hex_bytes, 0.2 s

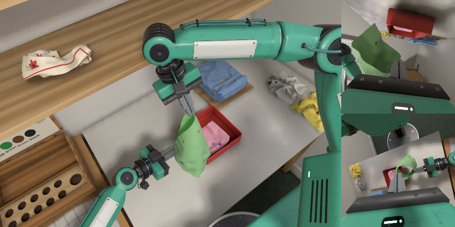R 19 520 379, 31 93 -17, -87 20 -46, 2. L -30 757 383, 77 21 60, -61 0 79, 2. Base. Camera 938, -5 81 58, 100 7 0

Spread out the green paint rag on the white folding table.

800800800800800800FFF800800800800800800FF6800800800
